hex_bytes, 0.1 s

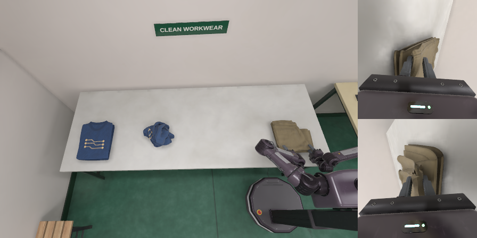R 983 1494 450, -1 50 87, 1 87 -50, 26. L 782 1495 447, -1 51 86, 0 -86 51, 26. Base. Camera 1554, -4 90 44, 100 4 0

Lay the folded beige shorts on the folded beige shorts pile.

8027F77C5800800800BCE8038077C58007F77F5B8E800800800
